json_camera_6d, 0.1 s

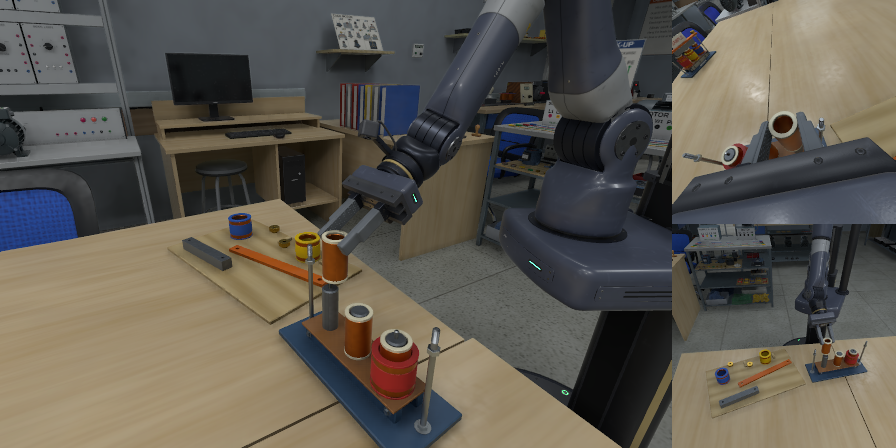R 2 21 504, -68 69 -26, -60 -32 73, 37. Base. Camera 1160, 1 -92 -39
{"arm": {"position": [0.002, 0.021, 0.504], "rotation": [-0.425, -0.652, -0.628, -0.600, -0.317, 0.735], "gripper": 0.037}, "base": [0.000, 0.000, 0.000]}

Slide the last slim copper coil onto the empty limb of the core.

{"arm": {"position": [-0.005, 0.032, 0.503], "rotation": [-0.423, -0.653, -0.628, -0.600, -0.317, 0.735], "gripper": 0.029}, "base": [0.000, 0.000, 0.000]}
